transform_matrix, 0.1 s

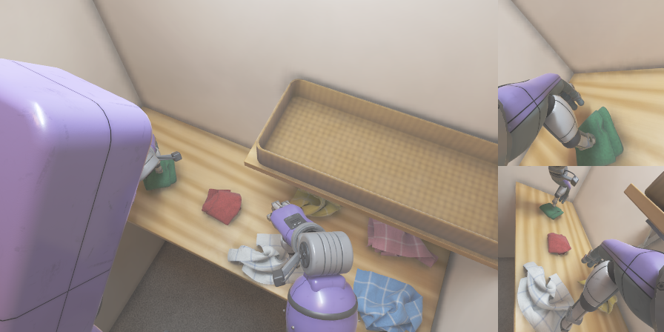R 380 -131 963, 0 0 -100, 65 76 0, 96, tips 15 -12 123, 21 106 124, 4 107 125, -13 107 122. L 468 291 870, 5 5 -100, -69 -72 -7, 56, tips 15 -12 124, 22 -82 125, 4 -82 125, -13 -83 122. Base. Camera 132 -212 1748, 42 26 -87, 44 -90 -5
right matrix: -0.764 0.646 -0.002 0.380 0.646 0.764 0.002 -0.131 0.002 0.000 -1.000 0.963; gripper: 0.096; thumb: 0.015 -0.012 0.123; index: 0.021 0.106 0.124; middle: 0.004 0.107 0.125; ring: -0.013 0.107 0.122
left matrix: 0.718 -0.694 0.054 0.468 -0.696 -0.716 0.046 0.291 0.007 -0.070 -0.998 0.870; gripper: 0.056; thumb: 0.015 -0.012 0.124; index: 0.022 -0.082 0.125; middle: 0.004 -0.082 0.125; ring: -0.013 -0.083 0.122
base: 0.000 0.000 0.000

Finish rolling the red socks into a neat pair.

right matrix: -0.764 0.646 -0.002 0.380 0.646 0.764 0.001 -0.131 0.002 0.000 -1.000 0.963; middle: 0.004 0.106 0.125
left matrix: 0.668 -0.742 0.058 0.461 -0.745 -0.666 0.051 0.281 0.001 -0.077 -0.997 0.882; gripper: 0.062; thumb: 0.015 -0.010 0.124; index: 0.021 -0.083 0.125; middle: 0.004 -0.083 0.125; ring: -0.013 -0.084 0.122
